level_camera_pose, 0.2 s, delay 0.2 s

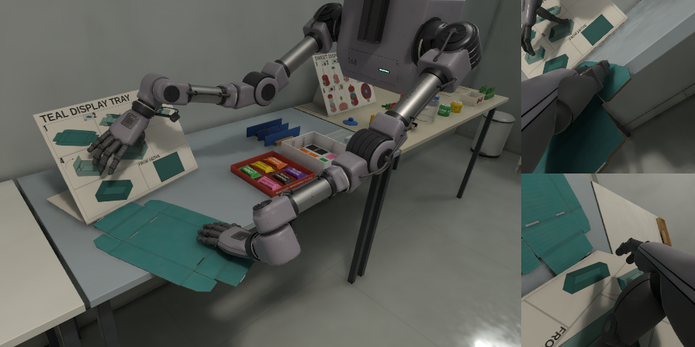R -358 496 931, -36 92 16, -31 5 -95, 96, tips 15 -37 107, 29 132 105, 5 133 105, -19 133 102, -45 125 82. L -36 662 725, -24 95 20, 68 31 -67, 30, tips 56 -104 74, 30 -143 97, 5 -154 101, -20 -144 98, -44 -122 85. Base. Camera 1378, 3 49 87, 100 -6 0
R411624483464592516469505405096t500500500i500500500m500500500r500500500l500500500 L491666431476595520568531433030t500500500i500500500m500500500r500500500l500500500 B500500500

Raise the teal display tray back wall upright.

R406623487465592516469505405096i499500501r500499501 L495671432485598514570521431015i498515514m500527521r501504504
